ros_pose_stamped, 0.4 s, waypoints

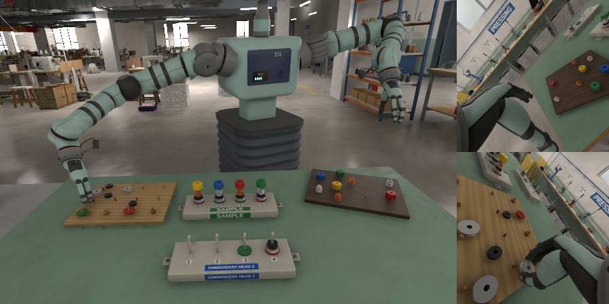R 262 -702 39, 0 0 -100, 98 18 -1, 21, tips 12 22 104, 20 55 105, 5 56 105. L 427 259 206, 0 0 -100, -94 34 0, 81, tips 13 10 103, 18 -89 104, 3 -90 105. Base. Camera 1086 -541 457, -87 31 -37, 35 94 -3
right_pose: {position: {x: 0.2620, y: -0.7019, z: 0.0387}, orientation: {x: -0.640, y: -0.768, z: 0.002, w: 0.001}}
right_gripper: {position: 0.0208}
right_thumb: {thumb_x: 0.0125, thumb_y: 0.0222, thumb_z: 0.1042}
right_index: {index_x: 0.0202, index_y: 0.0547, index_z: 0.1055}
right_middle: {middle_x: 0.0055, middle_y: 0.0565, middle_z: 0.1050}
left_pose: {position: {x: 0.4265, y: 0.2585, z: 0.2061}, orientation: {x: -0.575, y: 0.818, z: 0.000, w: 0.001}}
left_gripper: {position: 0.0806}
left_thumb: {thumb_x: 0.0127, thumb_y: 0.0103, thumb_z: 0.1033}
left_index: {index_x: 0.0178, index_y: -0.0890, index_z: 0.1043}
left_middle: {middle_x: 0.0034, middle_y: -0.0895, middle_z: 0.1053}
base: {forward: 0.0000, left: 0.0000, turn_left: 0.000}

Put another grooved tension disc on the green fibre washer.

right_pose: {position: {x: 0.3015, y: -0.6651, z: 0.0997}, orientation: {x: -0.640, y: -0.768, z: 0.002, w: 0.001}}
right_gripper: {position: 0.0058}
right_thumb: {thumb_x: 0.0135, thumb_y: 0.0342, thumb_z: 0.1008}
right_index: {index_x: 0.0192, index_y: 0.0485, index_z: 0.1037}
right_middle: {middle_x: 0.0054, middle_y: 0.0511, middle_z: 0.1031}
left_pose: {position: {x: 0.4263, y: 0.2587, z: 0.2062}, orientation: {x: -0.575, y: 0.818, z: -0.001, w: 0.001}}
